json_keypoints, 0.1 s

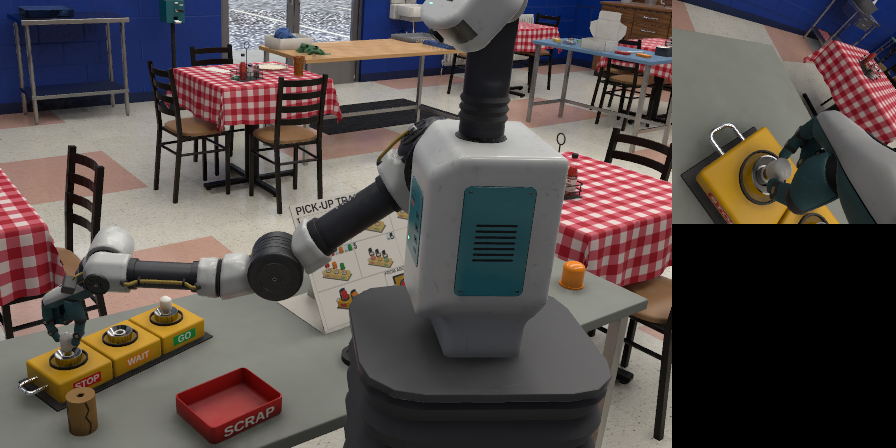R 667 -322 101, 0 0 -100, 93 -37 0, 14, tips 15 27 124, 15 67 125, 6 45 69, -10 41 62, -21 41 56. Base. Camera 265 963 854, -8 -93 -37, -100 7 4
{"arm": {"points": [666.5, -321.7, 221.3, 651.0, -315.3, 101.3, 682.6, -327.9, 101.3], "thumb": [15.0, 27.1, 124.2], "index": [14.9, 67.2, 124.9], "middle": [6.3, 44.9, 68.7], "ring": [-9.6, 41.3, 62.4], "little": [-21.0, 40.6, 56.0]}, "base": [0.0, 0.0, 0.000]}

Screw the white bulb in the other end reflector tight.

{"arm": {"points": [666.8, -321.8, 221.3, 650.4, -315.2, 101.2, 683.7, -328.5, 101.3], "thumb": [6.0, 26.1, 124.2], "index": [22.9, 67.2, 124.9], "middle": [6.3, 44.9, 68.8], "ring": [-9.6, 41.3, 62.6], "little": [-20.6, 40.6, 56.0]}, "base": [-0.2, -0.1, 0.000]}
